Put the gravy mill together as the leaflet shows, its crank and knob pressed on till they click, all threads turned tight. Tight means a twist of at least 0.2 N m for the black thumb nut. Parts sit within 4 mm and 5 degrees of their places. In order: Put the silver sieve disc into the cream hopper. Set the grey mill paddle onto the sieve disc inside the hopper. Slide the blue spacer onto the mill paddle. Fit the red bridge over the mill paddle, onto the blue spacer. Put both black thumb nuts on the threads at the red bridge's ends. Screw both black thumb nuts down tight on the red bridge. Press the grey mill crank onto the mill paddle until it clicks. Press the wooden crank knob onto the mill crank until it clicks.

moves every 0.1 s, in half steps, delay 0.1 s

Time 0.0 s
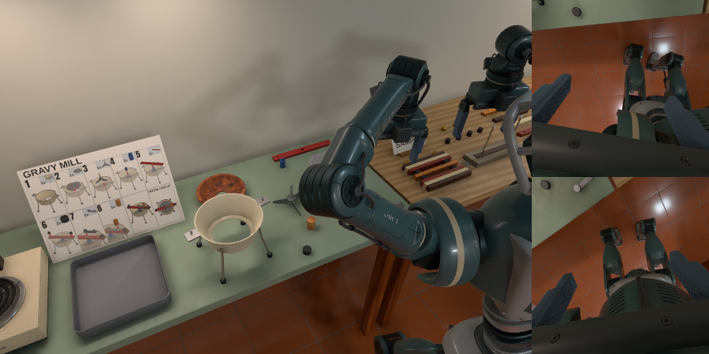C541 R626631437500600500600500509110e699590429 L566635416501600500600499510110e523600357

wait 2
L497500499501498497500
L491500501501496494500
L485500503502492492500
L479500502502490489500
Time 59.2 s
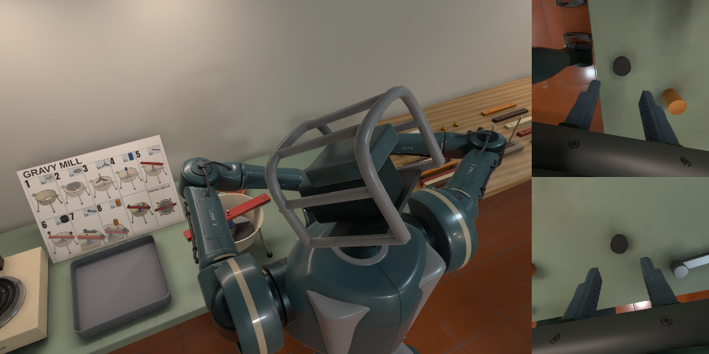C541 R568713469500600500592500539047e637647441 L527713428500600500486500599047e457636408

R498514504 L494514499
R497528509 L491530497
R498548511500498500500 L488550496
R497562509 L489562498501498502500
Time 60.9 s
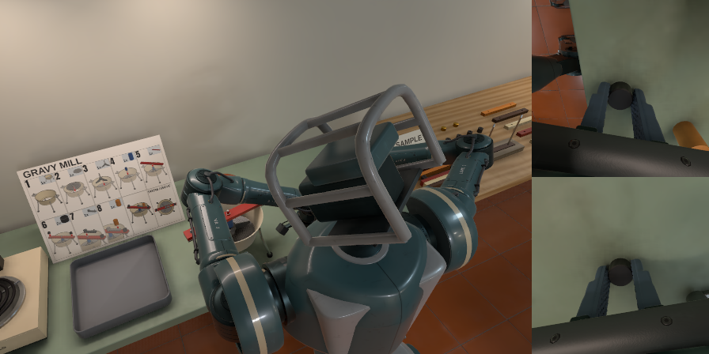C541 R568731471500600500592500540026e633651444 L524731427500600500485500599026e457646409

hold
R500494500500500500493 L500492500500500500493
R500482500500500500504 L500478500500500500504
R495466496 L494460499500496500500
R484456494500496500500 L485444496500492500500
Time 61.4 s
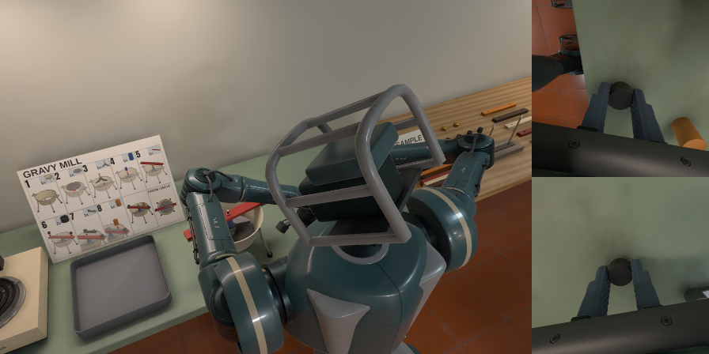C541 R567727471500600500592500540026e633650444 L524727427500600500484500599026e456643408

R466448489500494500500 L474426494500484500500
R444444482500490500500 L461412493500478500500
R428440479500486500500 L448402492498470501500
R421438476500482500500e439468532 L442400489498462501500
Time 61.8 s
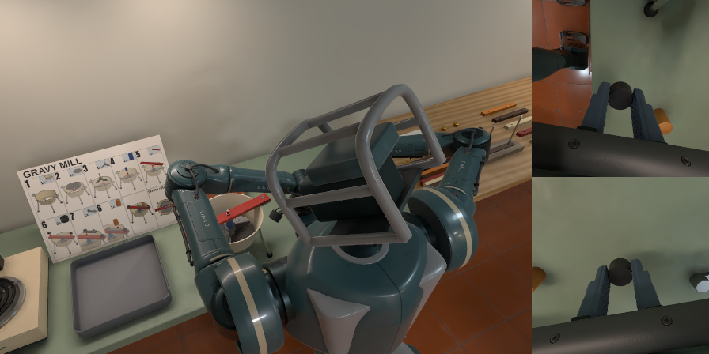C541 R557715468500600500588500547026e627646448 L516709426500600500469500595026e447633402

R417436474500476500500e435464530 L439404488500452500500e446440445
R417436474500472500500e432464527 L436406488500444500500e445442438
R418434476500468500500 L431410487499438498500e448450434
R421432476500466500500 L425416486497434499500
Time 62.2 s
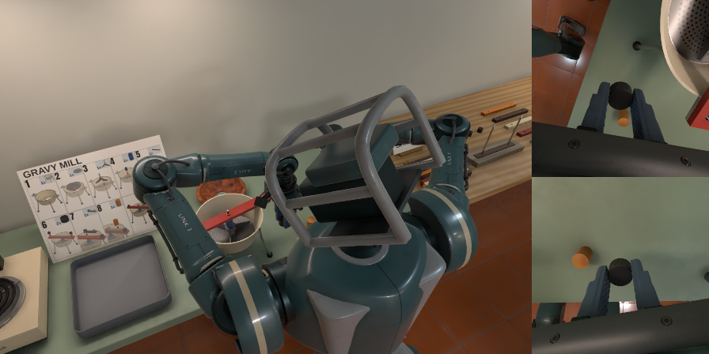C541 R539702463500600500578500563026e613639453 L502689423500600500434500575026e435621389

R421430476500464500500 L415428485498432501500
R423430475500464500500 L407444484500430500500
R420436475499464498500 L397464481500432500500
R414442474500468500500 L390486481498438501500
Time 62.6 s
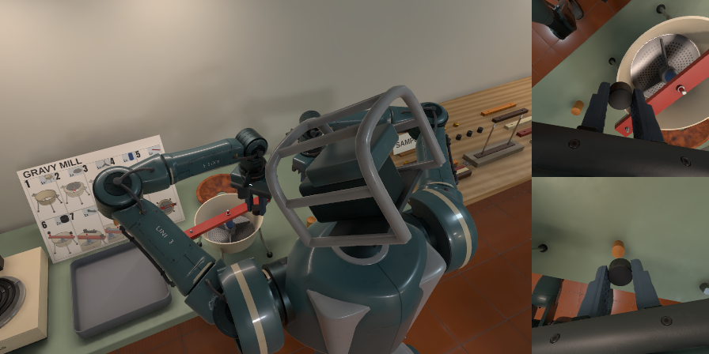C541 R523687458500600500558500581026e597632455 L483676420501600500406500534026e423617372

R409454473500472500500e410472496 L387504480498446501500e449516418
R405468471498476501500e405478492 L388514482500452500500e454524418
R405484471500480500500 L391518482501462502500e461528425
R411498473500486500500 L399518484499472503500
